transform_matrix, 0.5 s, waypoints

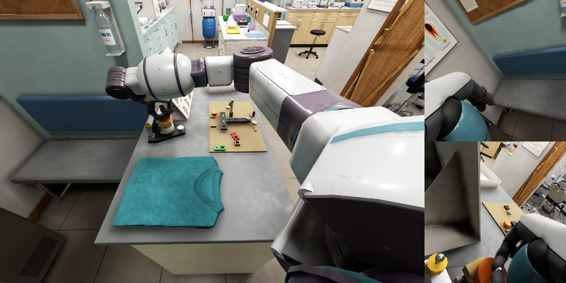R 759 -362 104, -2 -6 -100, -16 -98 7, 0, tips 25 46 133, 28 66 135, 9 56 79. L 721 175 466, 1 0 -100, -100 0 -1, 119, tips 22 14 152, 30 -130 154, 6 -130 154. Base. Head -47 45. Camera 167 -59 574, 48 -51 -71, -73 -68 0
right matrix: 0.987 -0.162 -0.017 0.759 -0.162 -0.985 -0.065 -0.362 -0.006 0.066 -0.998 0.104; gripper: 0.000; thumb: 0.025 0.046 0.133; index: 0.028 0.066 0.135; middle: 0.009 0.056 0.079
left matrix: -0.001 -1.000 0.005 0.721 -1.000 0.001 0.000 0.175 0.000 -0.005 -1.000 0.466; gripper: 0.119; thumb: 0.022 0.014 0.152; index: 0.030 -0.130 0.154; middle: 0.006 -0.130 0.154
base: 0.000 0.000 0.000
head: -0.818 0.794

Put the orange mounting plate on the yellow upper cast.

right matrix: 0.858 -0.513 -0.035 0.758 -0.514 -0.856 -0.052 -0.360 -0.003 0.063 -0.998 0.102; thumb: 0.027 0.053 0.130; index: 0.030 0.057 0.130; middle: 0.009 0.055 0.080
